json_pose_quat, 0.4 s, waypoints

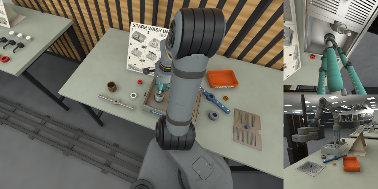R 411 232 927, 0 0 -100, -50 -86 0, 49. Base. Camera 2 192 1579, 46 17 -87, 35 -94 0
{"arm": {"position": [0.411, 0.232, 0.927], "rotation": [0.001, -0.965, 0.261, 0.000], "gripper": 0.049}, "base": [0.000, 0.000, 0.000]}

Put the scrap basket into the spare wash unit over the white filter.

{"arm": {"position": [0.411, 0.232, 0.924], "rotation": [0.002, -0.965, 0.261, -0.001], "gripper": 0.040}}
